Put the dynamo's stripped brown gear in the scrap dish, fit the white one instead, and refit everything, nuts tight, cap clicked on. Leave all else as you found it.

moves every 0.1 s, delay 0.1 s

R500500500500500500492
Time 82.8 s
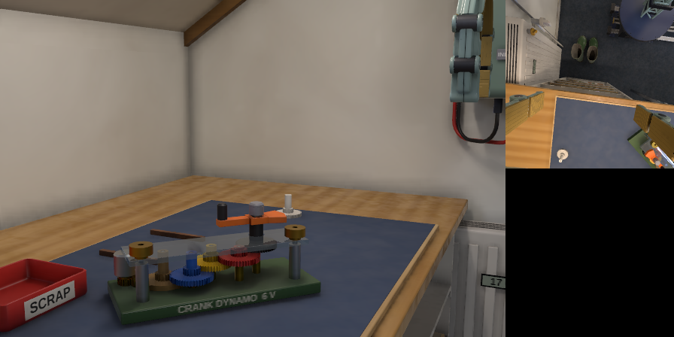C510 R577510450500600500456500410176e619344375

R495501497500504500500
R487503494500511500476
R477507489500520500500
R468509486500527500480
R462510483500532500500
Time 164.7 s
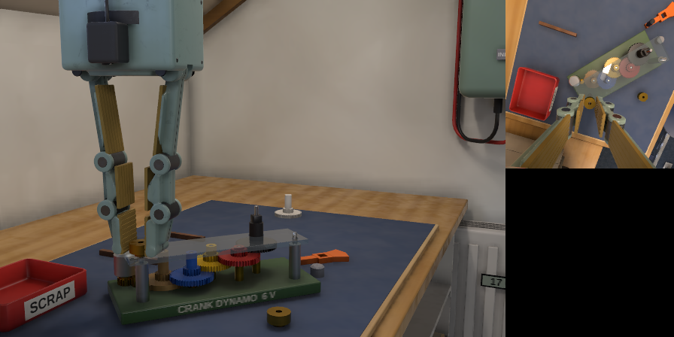C510 R470541392500600500599500488023e550380350

R500501500501460500500
R500501500501459500500
R500501501500460500500
R500501501500460500500
R500501500500465500510
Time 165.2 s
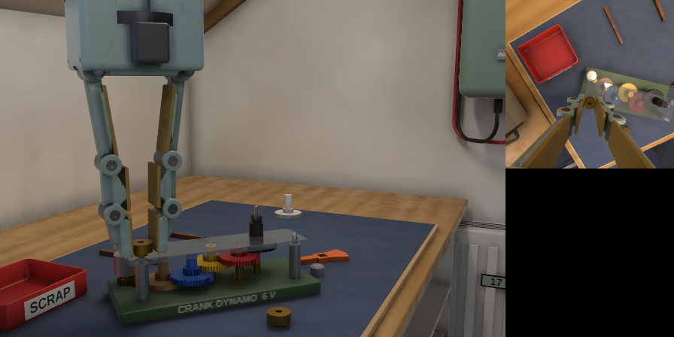C510 R470541392500600500580500560023e550380350

R500501500501480500508
R500501500500494500500
R500500500
R500499501500506500500
R500499500500521500500
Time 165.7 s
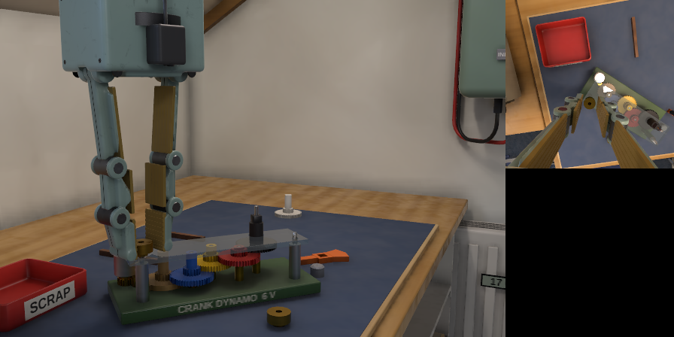C510 R471541392500600500570500571032e550380350

R500500500500534500500
R500500500500540500500
R500500500500541500500
R500500500500540500500
R500500500500540500500
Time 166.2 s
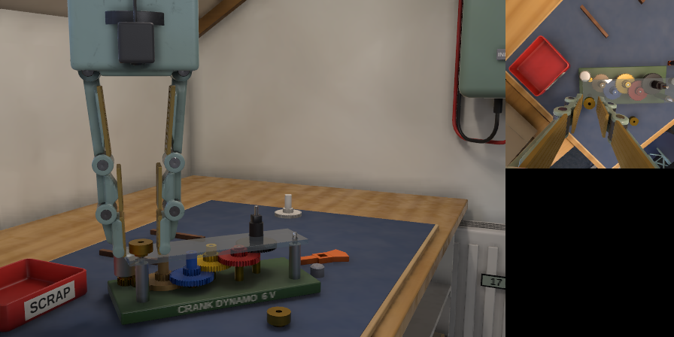C510 R471541392500600500600500508032e550380350

R500500500500540500500
R500500500500540500500
R500500500500540500500
R500500500500540500500
R499500500500540500500
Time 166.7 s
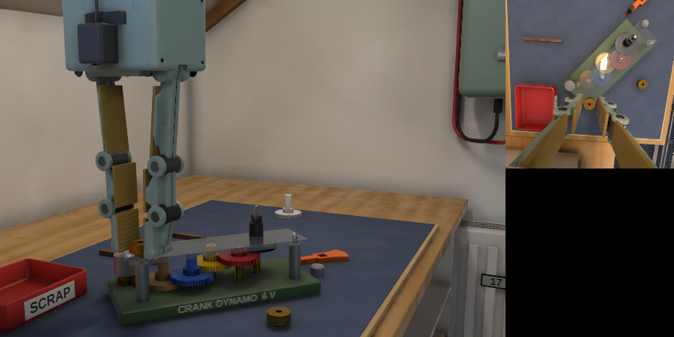C510 R471541392500600500578500437032e550380350

R499500500500540500500
R500501500500540499500
R501500500500541500500
R500500500500540500500
R500499500500540500500
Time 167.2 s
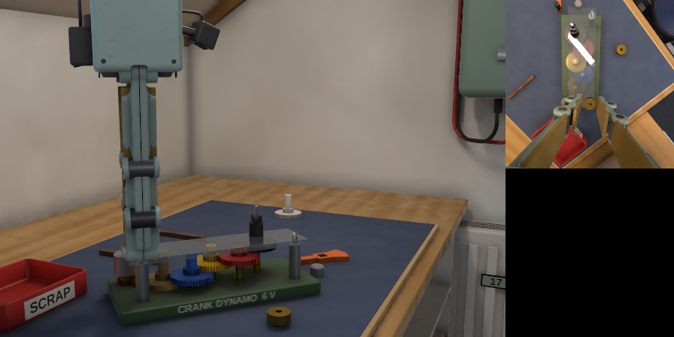C510 R471541392500600500513500401032e550380350

R499500500500540500500
R500500500500540500500
R500500500500540500500
R500501500500540500500
R500500500500540500500
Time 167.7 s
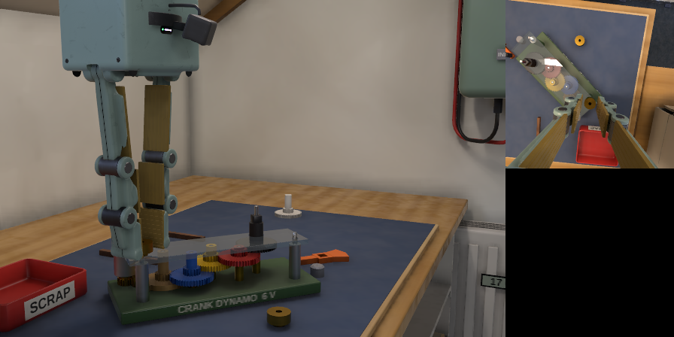C510 R470541392500600500447500415032e550380350

R500499500500540500500
R500500500500540500500
R500501500500540500500
R500500500500540500500
R500499500500540500500
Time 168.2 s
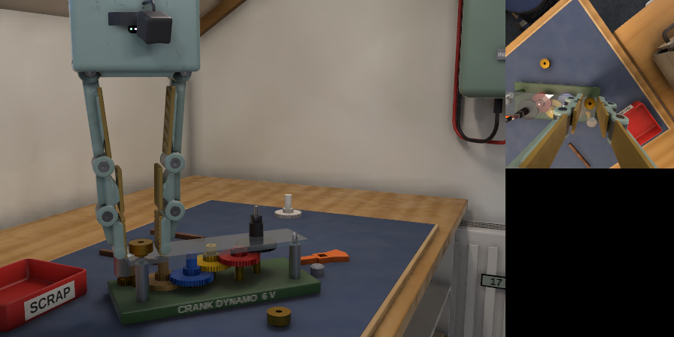C510 R470541392500600500402500483032e550380350

R500500500500540500500
R500500500500540500500
R500500500500540500500
R500500500500540500500
R500500500500540500500
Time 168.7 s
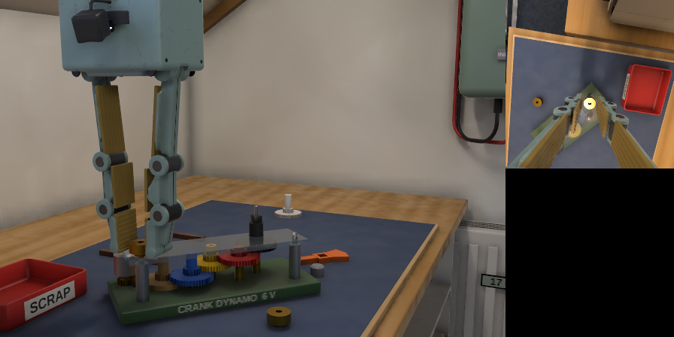C510 R470541392500600500417500555032e550380350

R500500500500540500500
R500500499500540500500
R500500500500540500500
R500500500500540500500
R500500500500540500500
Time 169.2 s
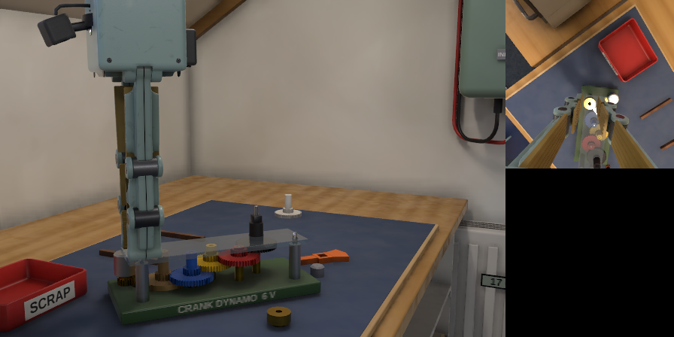C510 R470541392500600500478500598032e550380350

R500500500500540500500
R500500500500533500500
R500500500500517500500
hold
hold
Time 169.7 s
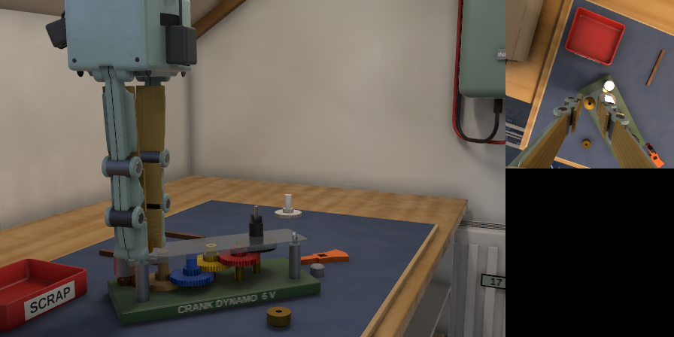C510 R470541392500600500524500597032e550380350

R500500500501499500483
hold
hold
hold
R500499500
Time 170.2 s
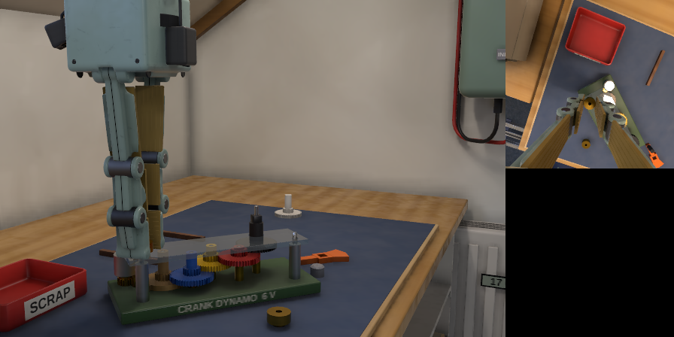C510 R470541392500600500523500597023e550380350

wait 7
R500498500500483500500
R500498500500466500500
R500498500500460500500
R500498500500460500500
R500498500500460500500
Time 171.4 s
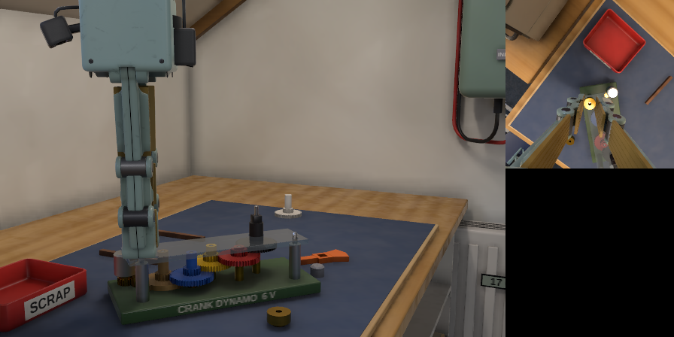C510 R470541392500600500476500597023e550380350

R500498500500460500500
R500498500500459500500
R500498500500459500500
R500498500500460500500
R500499500500460500500
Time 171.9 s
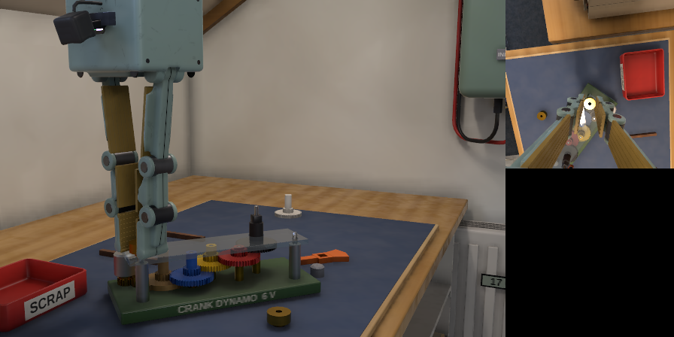C510 R470541392500600500415500553023e550380350

R500499500500460500500
R500499500500460500500
R500499500500459500500
R500499500500459500500
R500499500500460499500
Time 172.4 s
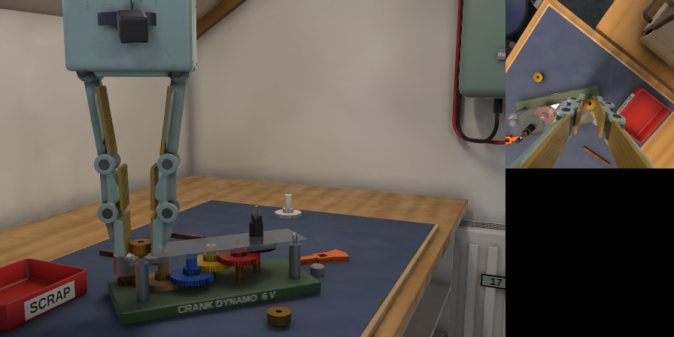C510 R470541392500600500402500479023e550380350

R500499500500460500500
R500499500500460500500
R500499500501460500500
R500499500501459500500
R500499500500460500500
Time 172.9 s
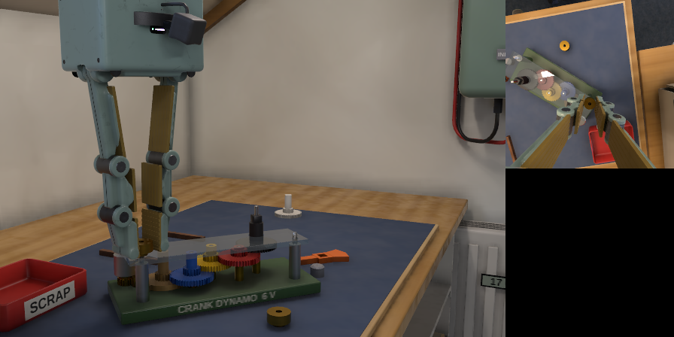C510 R470541392500600500443500418023e550380350

R500499500500460500500
R500499500500460500500
R500499500500460500500
R500499500500459500500
R500499500500459500500
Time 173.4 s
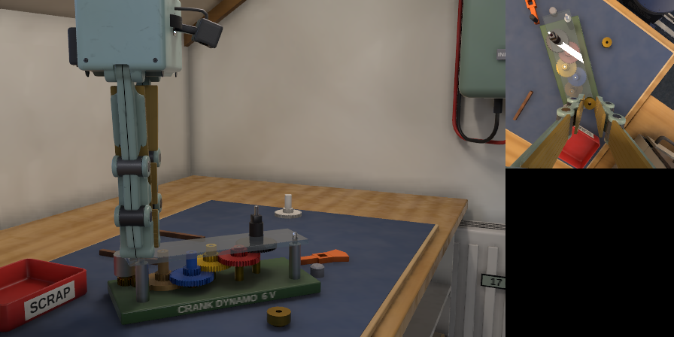C510 R470541392500600500515500401023e550380350

R500499500500460500500
R500499500500460500500
R501499500500460500500
R500499500500460500500
R500499500500460500500
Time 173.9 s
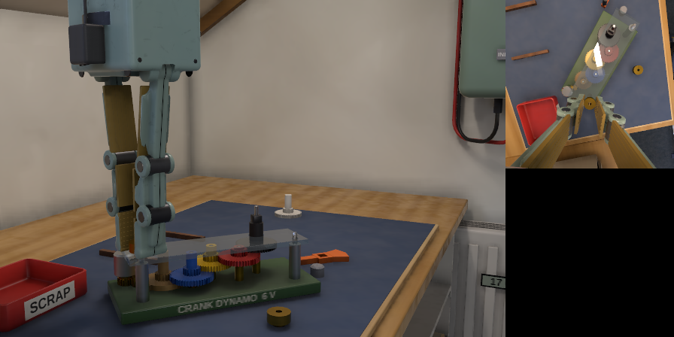C510 R470541392500600500580500439023e550380350

R500499500500460500500
R500499500500460500500
R500499500500459500500
R500499500500459500500
R500499500500460500500
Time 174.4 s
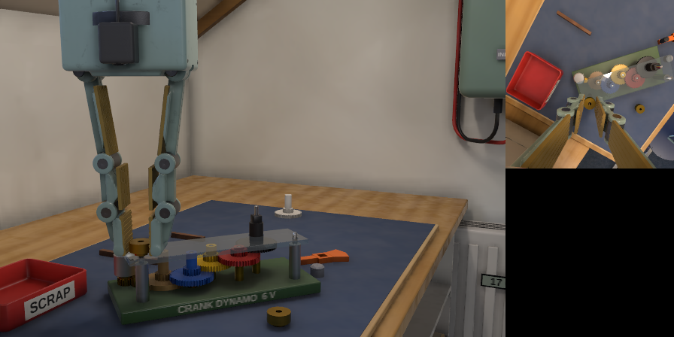C510 R470541392500600500599500512023e550380350

R500499500500460500500
R500499500500460500500
R500499500500465500510
R500499500500480500508
hold
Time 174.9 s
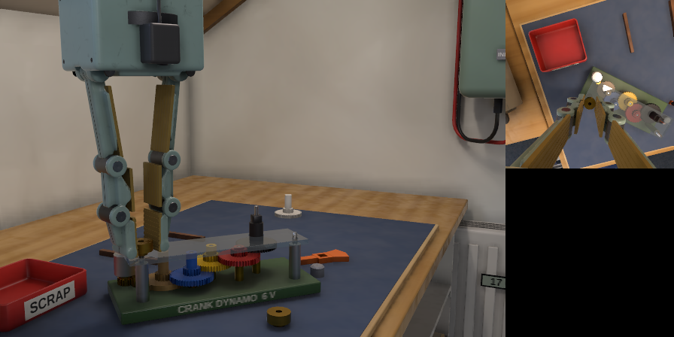C510 R470541392500600500569500572023e550380350

hold
R500500500500500500500
hold
R501501500500505500500
R500500500500521500500
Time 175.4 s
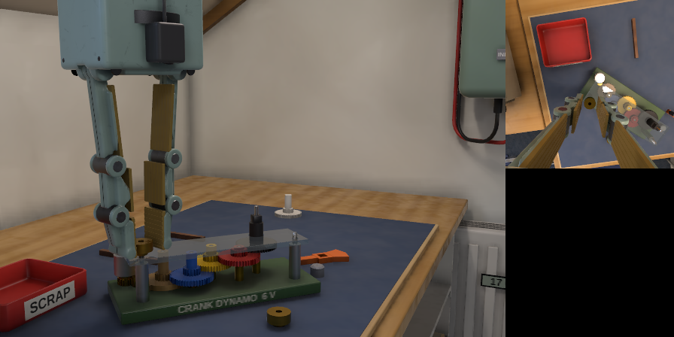C510 R470541392500600500568500573032e550380350

R500500500500534500500
R500500500500540500500
R500500500500541500500
R500500500500540500500
R500500500500540500500
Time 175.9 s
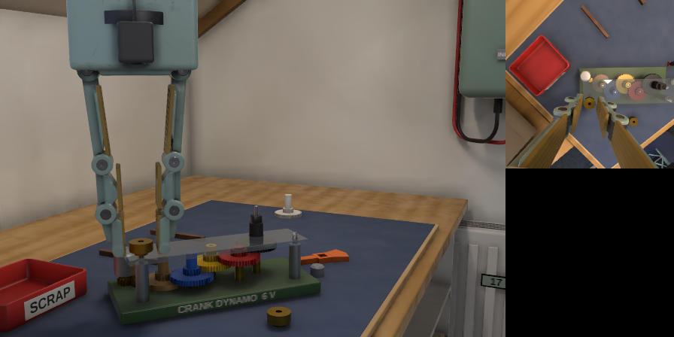C510 R470541392500600500600500509032e550380350

R500500500500540500500
R500500500500540500500
R500500500500540500500
R500500500500540500500
R500500500500540500500
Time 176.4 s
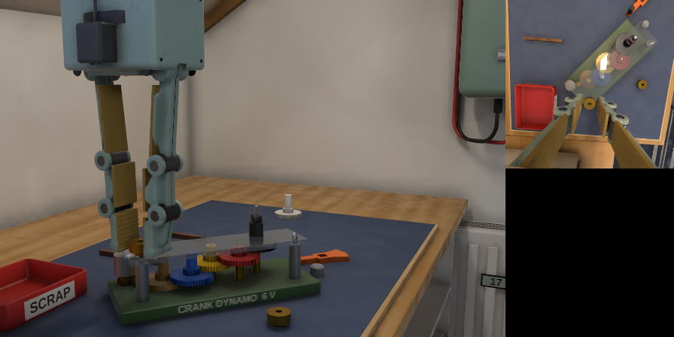C510 R470541392500600500578500438032e550380350

R500500500500540500500
R500500500500540500500
R500500500500540500500
R500500500500540500500
R500500500500541500500
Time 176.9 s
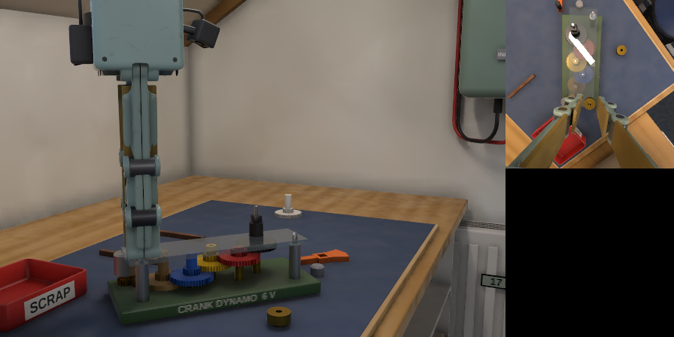C510 R471541392500600500514500401032e550380350

R500500500500540500500
R500500500500540500500
R500500500500540500500
R500500500500540500500
R500500500500540500500
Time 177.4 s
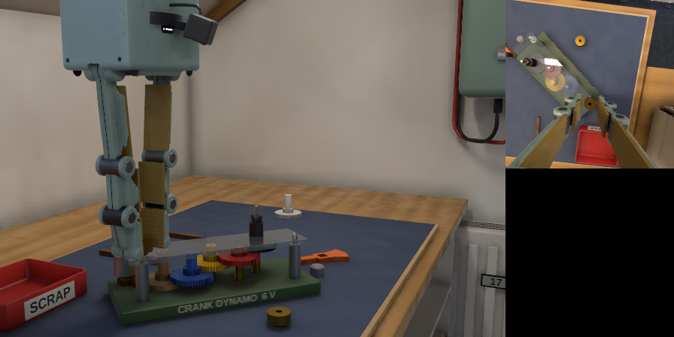C510 R471541392500600500441500419032e550380350

R500500500500540500500
R500500500500540500500
R500500500500540500500
R500500500500540500500
R500500500500540500500
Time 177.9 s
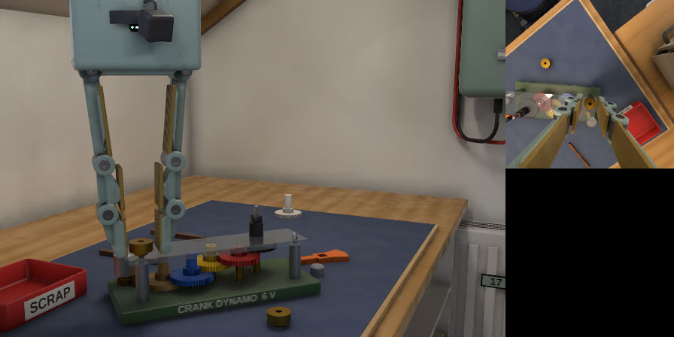C510 R471541392500600500402500482032e550380350

R500500500500540500500
R500500500500540500500
R500500500500540500500
R500500500500540500500
R500500500500540500500
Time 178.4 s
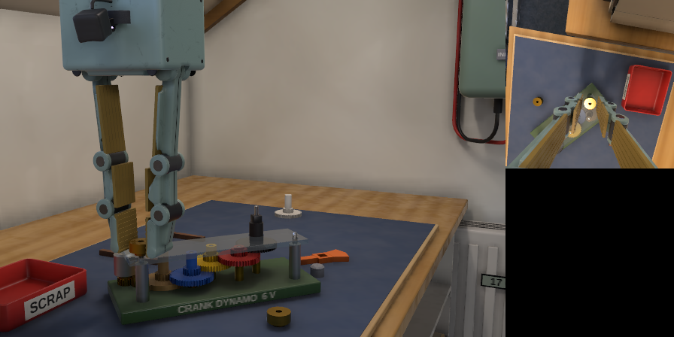C510 R471541392500600500416500554032e550380350

R500500500500540500500
R500500500500540500500
R500500500500540500500
R500500500500540500500
R500500500500540500500
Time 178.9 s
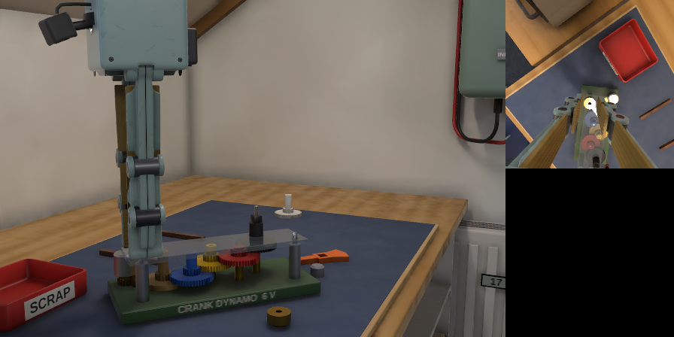C510 R471541392500600500477500597032e550380350

R500500500500540500500
R500500500500533500500
R500500500500517500500
hold
hold
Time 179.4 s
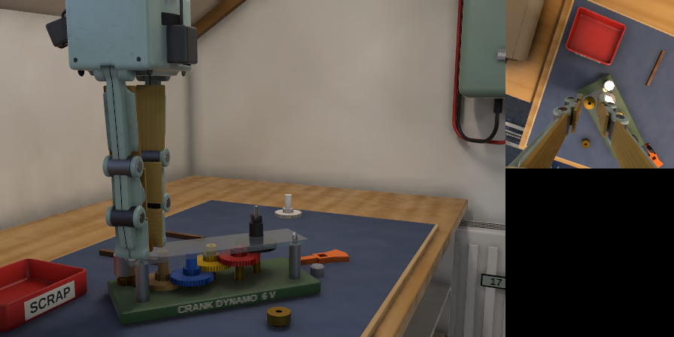C510 R471541392500600500522500597032e550380350

R500500500500499500483
hold
hold
hold
hold
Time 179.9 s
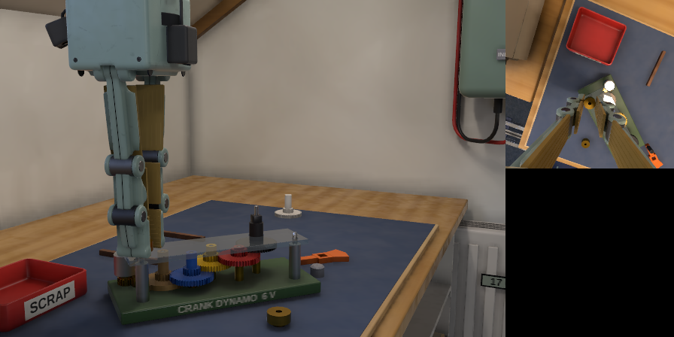C510 R471541392500600500522500598024e550380350

hold
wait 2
R500499500500484500500
R500499500500467500500
R500500500500460500500
R500500500500459500500
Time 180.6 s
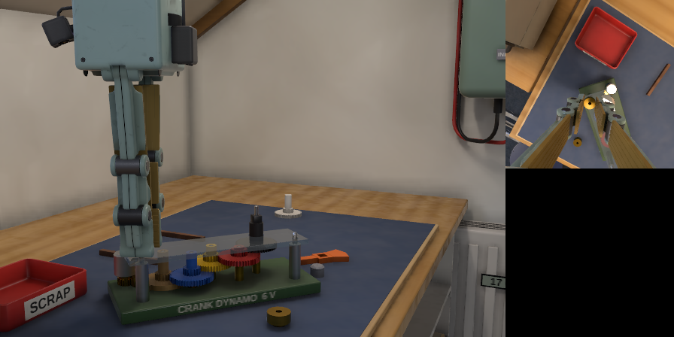C510 R471541392500600500490500600023e550380350

R500500500500460500500
R500500500500460500500
R500500500500460500500
R500500500500460500500
R500500500500460500500
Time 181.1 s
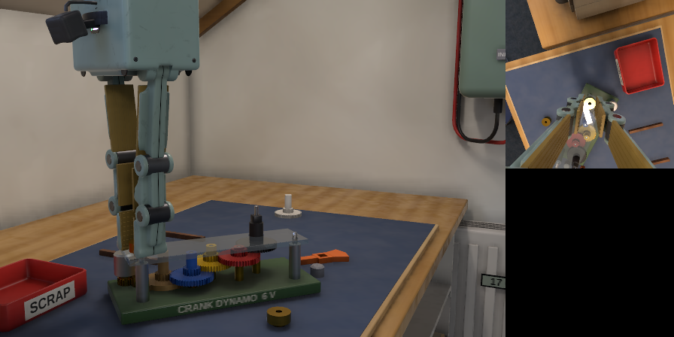C510 R470541392500600500424500565023e550380350

R500500500500460500500
R500500500500460500500
R500500500500460500500
R500500500500460500500
R500500500500460500500
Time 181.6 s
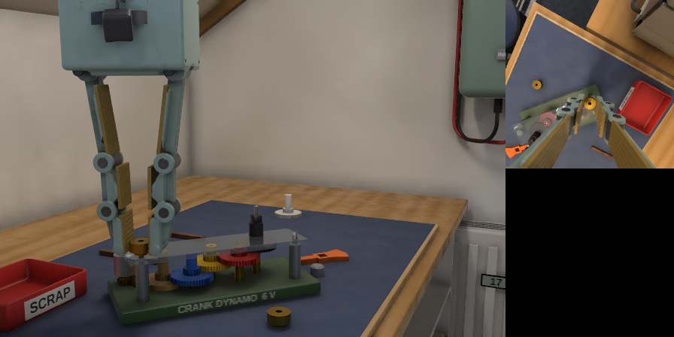C510 R470541392500600500400500495023e550380350

R500500500500460500500
R500500500500460500500
R501500500500460500500
R500500500500460500500
R500500500500460500500
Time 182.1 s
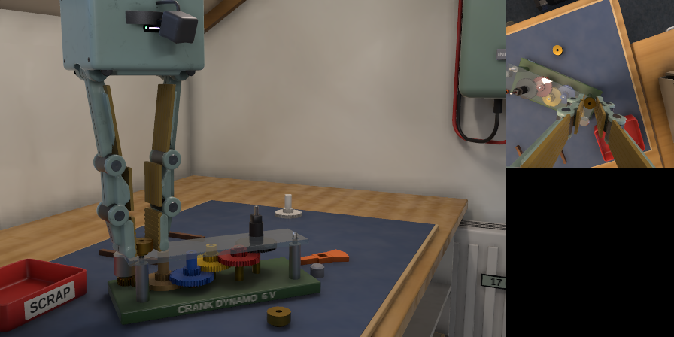C510 R470541392500600500431500427023e550379350

R500500500500460500500
R500500500500460500500
R500500500500460500500
R500499500500469499500
R501497500500485499500
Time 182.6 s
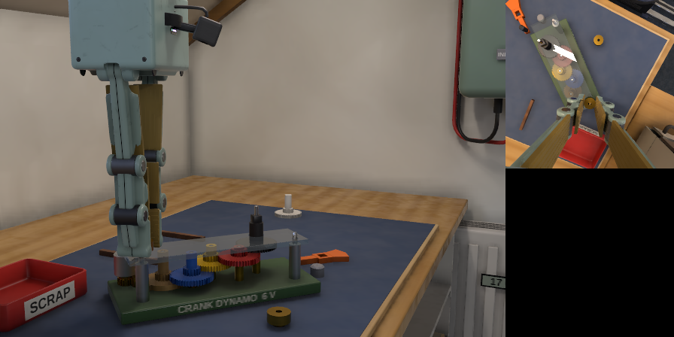C510 R470541392500600500499500400023e550380350

R501497500
hold
R500499500
hold
R500500500
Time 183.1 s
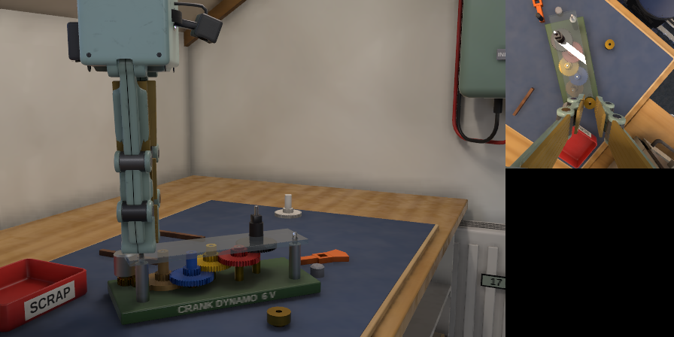C510 R470540392500600500506500400023e550379350

hold
hold
R500501500
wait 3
R502494499500506500500
R504489498500512500500
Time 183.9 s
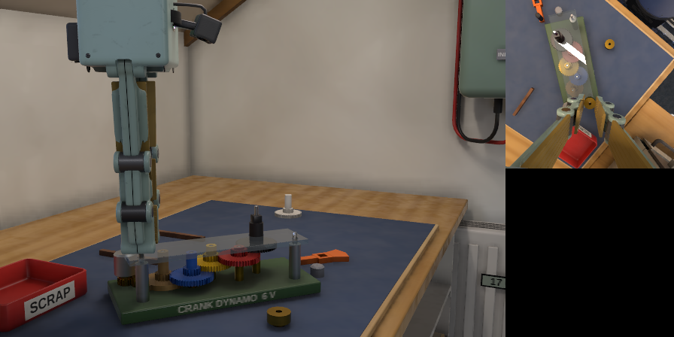C510 R470540392500600500505500400023e551379349

R512489493500520500500
R519496489500526500500
R524504486500530500500
R526509486499532499500
R525516486499534499500
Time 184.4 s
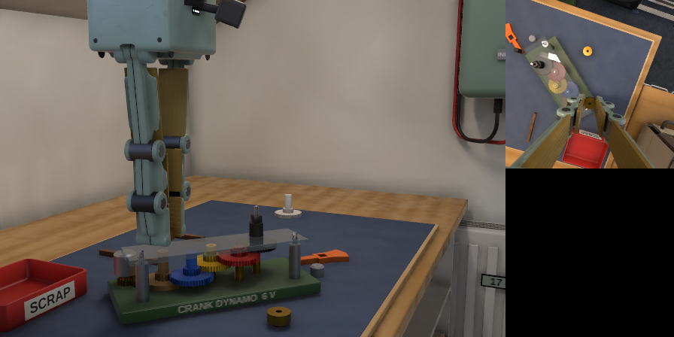C510 R479538387499600501460500408023e556371347

R523518487499534499500
R520522489499533499500
R517525490499533499500
R513526493500532499500
R509525495500529499500
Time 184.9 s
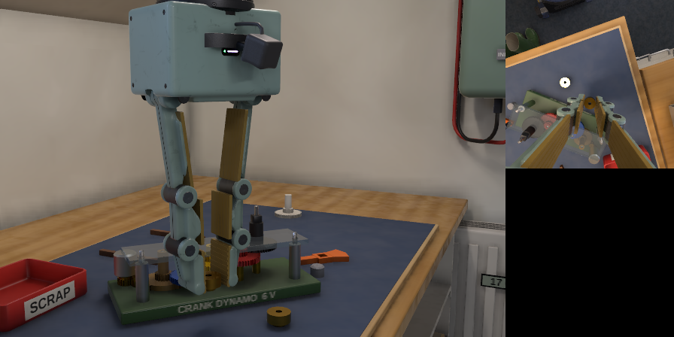C510 R490548382500600500417500445023e555371347

R505521497500522500500
R502516499500514500500
R501508499500507500500
hold
hold
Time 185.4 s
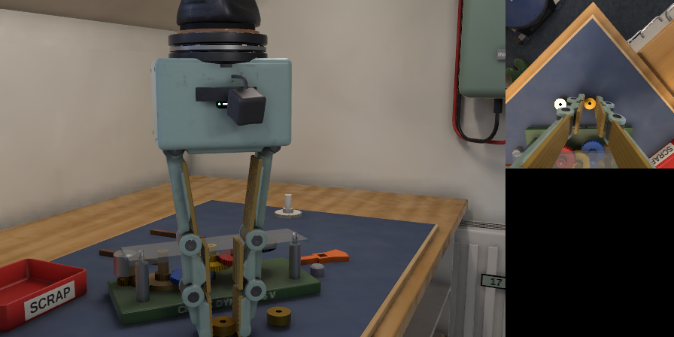C510 R492558380500600500403500478023e552376348

R500501500500500500511
hold
hold
hold
hold
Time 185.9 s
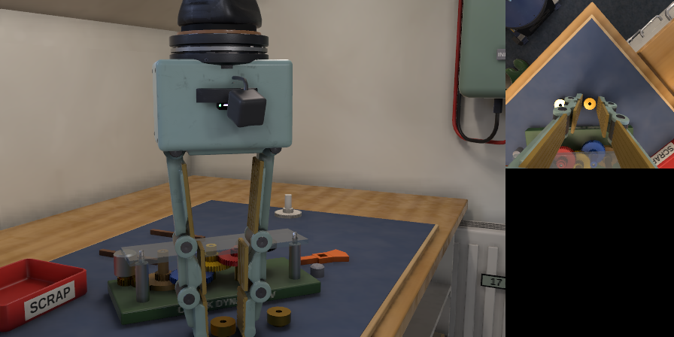C510 R492558380500600500403500478035e552377348

hold
R500492500500505500500
R500484500500512500500
R500475500500521500500
R500471501500528500503
R500468504500532500500
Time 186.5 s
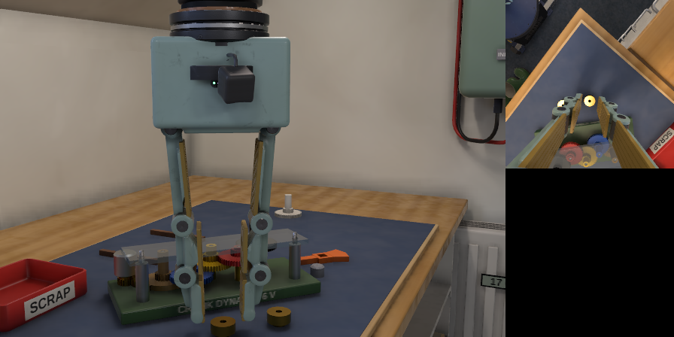C510 R492550380500600500400500501035e556370346

R499469509500533500511
R498477518499533499500
R497483526499533499511
R497493532499533500500
R497500534500533500511
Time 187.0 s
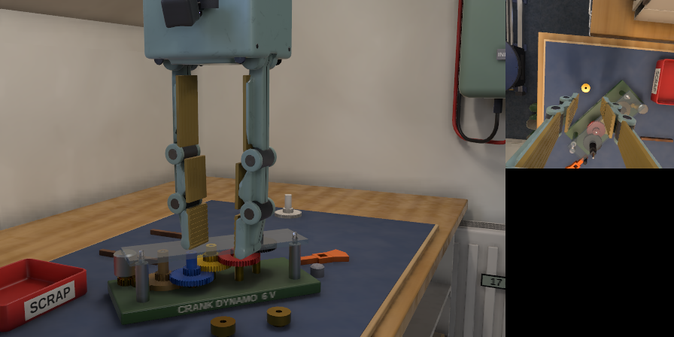C510 R491537389500600500419500559057e561367350

R496506533500532500500
R496507529501529500504
R498506523501522500500
R499506516501513500500
R499503508501506501500
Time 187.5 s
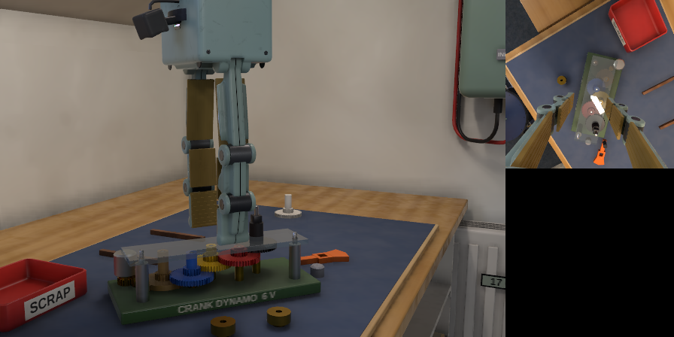C510 R489540404501600499459501591070e560374359

hold
R500500500
hold
R500501500
R500505499
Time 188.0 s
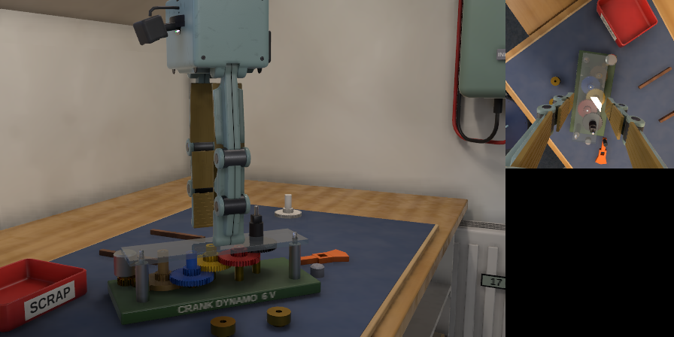C510 R489540405500600499462500592070e560374359

R500510500
R500512500
R500509500
R500504500501500500500
R500501500
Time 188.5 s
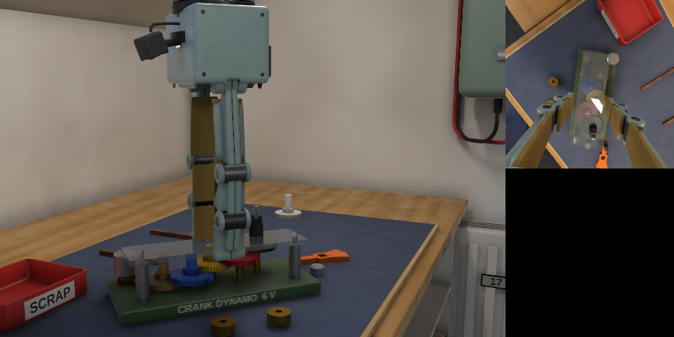C510 R489545405500600500462500592070e559376359

hold
R500500500500500500476
hold
hold
hold
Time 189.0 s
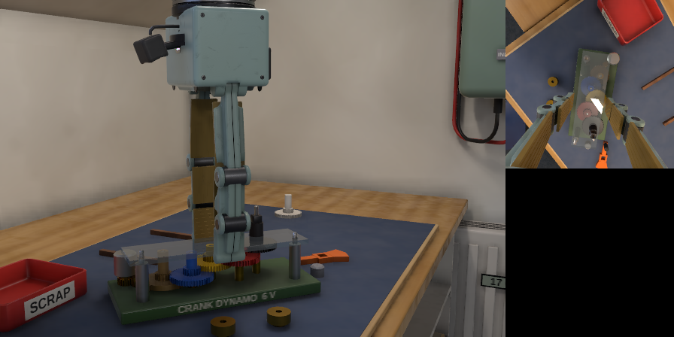C510 R489545405500600500462500592060e559376359

hold
hold
hold
hold
R500490500
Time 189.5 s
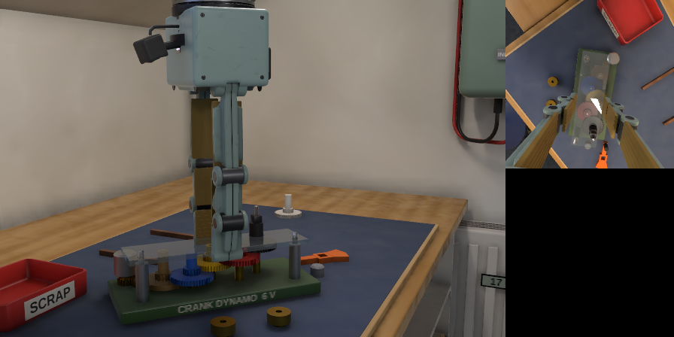C510 R489545405500600500462500592055e559376359

R500478500
R501465500
R500461500
R500466501
R498477503499499499500
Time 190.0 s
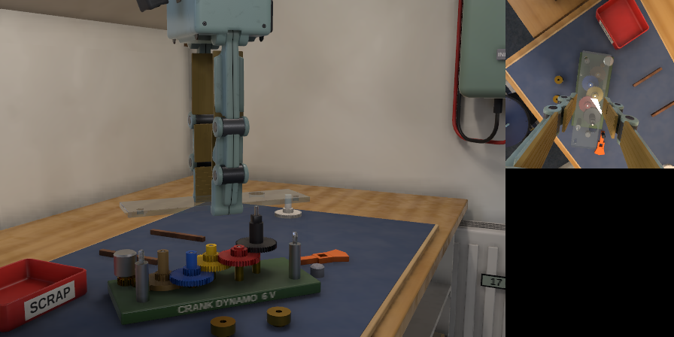C510 R489528405499600501462499592055e565367355

R494495510499495499500
R489509519500492499500
R484519529500488500500
R480522535500485501500
R478524539501483502500
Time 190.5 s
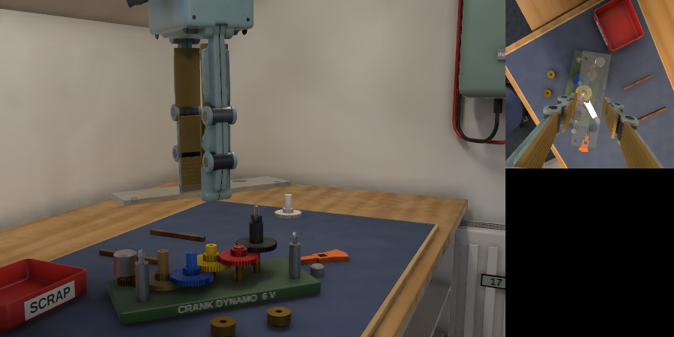C510 R483532416501600499446502584055e560378363

R478525540501483502500
R478525540502483502500
R477526540502483502500
R478527540502483502500
R478527539502483502500
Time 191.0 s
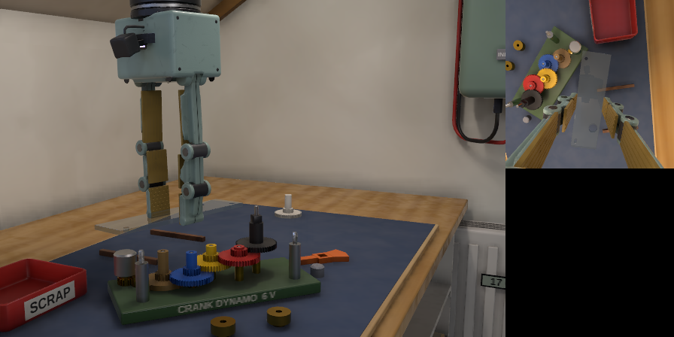C510 R471545437502600498422503562055e551403376

R480527536502484503500
R483525531502487503500
R488519522502491502500
R493513512503495502500
R497506505
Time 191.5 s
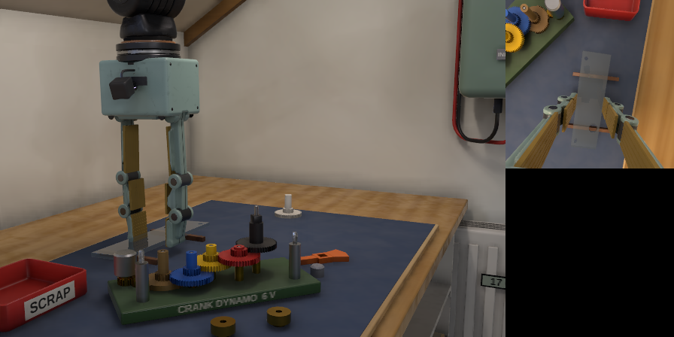C510 R463557451501600499410501544055e547425384

R499502501
R500502500500500500500
R500501500
hold
R500501500500500500514
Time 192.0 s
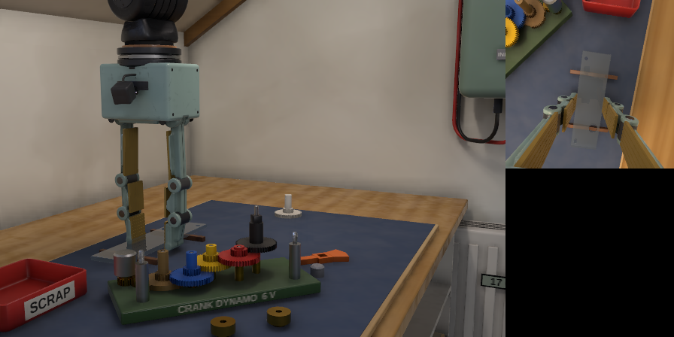C510 R463557451500600500410500544055e547424384

hold
hold
hold
hold
hold
R500490500
